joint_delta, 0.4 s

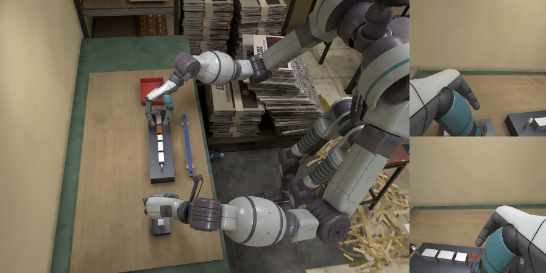R joints 41 18 -20 102 35 -69 46, 762 -47 111, 5 62 -79, 99 -10 -1, 15, tips 22 33 153, 23 83 155, 9 54 93. L joints 41 30 -4 91 57 -70 22, 786 290 116, 3 -62 -79, -100 -6 1, 15, tips 22 -33 153, 23 -83 155, 9 -54 93. Torso joints 532. Camera 774 794 1126, -14 -59 -80, -99 16 6

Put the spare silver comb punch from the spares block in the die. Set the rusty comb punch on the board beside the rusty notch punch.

R502495498497495503501500t500500500i500500500m500500500 L501524520445541509436501t500501500i500500500m500500499
